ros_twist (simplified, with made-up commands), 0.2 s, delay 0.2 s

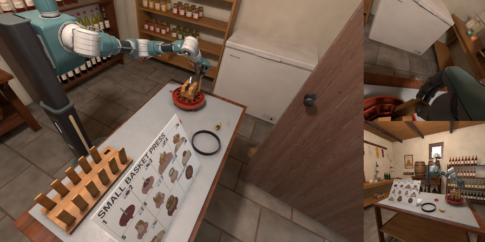R 461 -551 998, 1 -3 -100, 87 -48 3, 6, tips 16 37 124, 24 57 125, 6 58 125, -10 42 56, -22 42 51. Base. Camera -419 -841 1549, 64 27 -72, 46 -88 8

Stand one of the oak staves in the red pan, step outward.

twist: {linear: {x: 0.000, y: -0.003, z: -0.022}, angular: {x: 0.00, y: 0.00, z: 0.00}}
gripper: {position: 0.000}
thumb: {thumb_x: 0.000, thumb_y: 0.000, thumb_z: 0.000}
index: {index_x: 0.000, index_y: 0.000, index_z: 0.000}
middle: {middle_x: 0.000, middle_y: 0.000, middle_z: 0.000}
ring: {ring_x: 0.000, ring_y: 0.000, ring_z: 0.000}
little: {little_x: 0.000, little_y: 0.000, little_z: 0.000}
cmd_vel: {linear: {x: 0.000, y: 0.000}, angular: {z: 0.00}}
